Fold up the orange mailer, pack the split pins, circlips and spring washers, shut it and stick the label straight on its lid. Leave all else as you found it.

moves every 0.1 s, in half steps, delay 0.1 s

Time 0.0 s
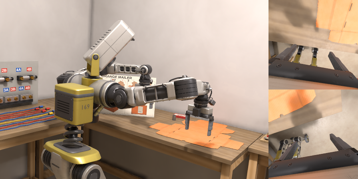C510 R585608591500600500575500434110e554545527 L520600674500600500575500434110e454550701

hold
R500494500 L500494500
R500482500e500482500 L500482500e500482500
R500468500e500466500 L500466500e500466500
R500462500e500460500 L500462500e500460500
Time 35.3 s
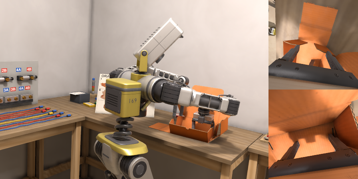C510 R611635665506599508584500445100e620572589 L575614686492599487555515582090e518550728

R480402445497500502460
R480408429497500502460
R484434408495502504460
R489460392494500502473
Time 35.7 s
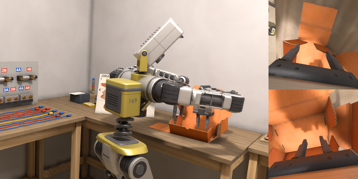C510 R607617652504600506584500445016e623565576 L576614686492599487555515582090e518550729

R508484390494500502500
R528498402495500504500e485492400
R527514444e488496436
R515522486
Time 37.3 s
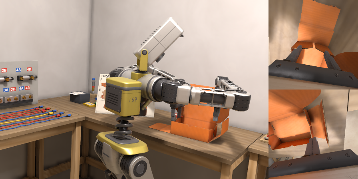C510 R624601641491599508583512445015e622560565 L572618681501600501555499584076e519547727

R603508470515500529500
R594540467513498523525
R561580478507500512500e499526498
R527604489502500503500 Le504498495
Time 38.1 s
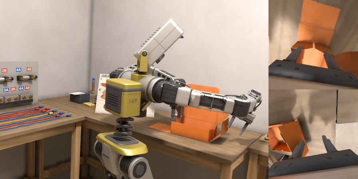C510 R646616634471594519578534448061e621567564 L572618681501600500555499584076e519546727

R495504504500500500510
R475506520506500505500
R450508539513500510500
R432500550517502512500
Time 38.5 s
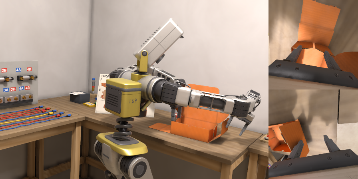C510 R642617637469593522578537449070e621569564 L572618681501600500555499584076e519546727

R423492555517504509496
R425490553514506502500
R428496551509506493492e499498496
R438498544506506482500
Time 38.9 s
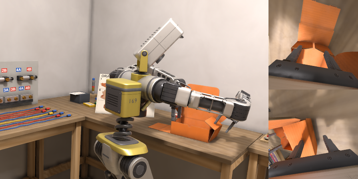C510 R627616648467589533575546452058e621571562 L572618681501600500555499584076e519546727

R450504537503506475497
R472520522503508468500
R495536509505508461491
R507542502507508457500
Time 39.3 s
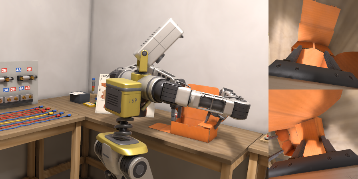C510 R619618654489593536580530448049e621570562 L572618681501600500555499584075e519546727

R507542502507506457490 L497514500
R513538500508504458500
R513534500507502464488
R519530495503502472500
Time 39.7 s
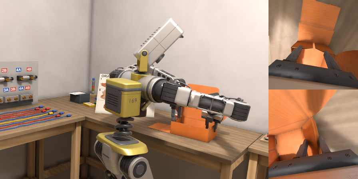C510 R621624654521589541584506446029e620572560 L572618681501600500555499584075e519546727

R514528495499500483490
R515528493497500492490
R509530495496500498490
R508526494496502498489
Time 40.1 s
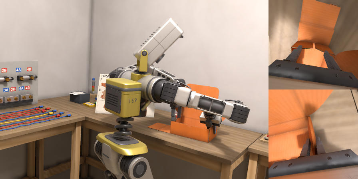C510 R623628653530585543584498446016e619574559 L572618681501600500555499584075e519546727

hold
R502518499
R502520499
R502528499
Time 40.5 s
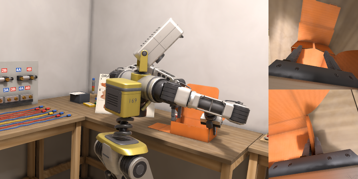C510 R623628653530585543584498447011e619574559 L572618681501600500555499584075e519546727

R502536499
R500542497
R500542497496502498505
R504546495491502492500e501512517
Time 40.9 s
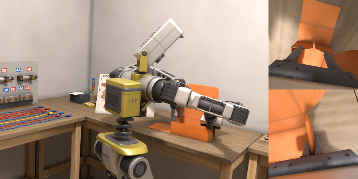C510 R623631653530585544585498447014e619576559 L572618681501600500555499584075e520546727

R509548493489502486500
R509546493491504489500
R509546493
hold
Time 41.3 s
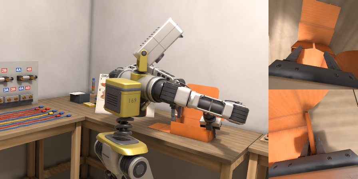C510 R623632653532585541585493449018e620575561 L572618681501600500555499584076e520546727

R507538489495508494516
R496498478
R481450466496506495508
R479406470491504507500
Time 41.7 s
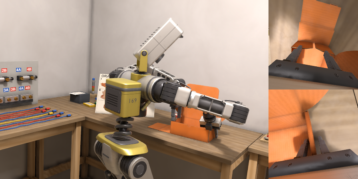C510 R622630650532587537585491447040e620573559 L572618681501600500555499584075e519546727

R480386488479504522510
R459402519471504531500e518444572
R440424540470502533500e516452599
R456456532480502523500
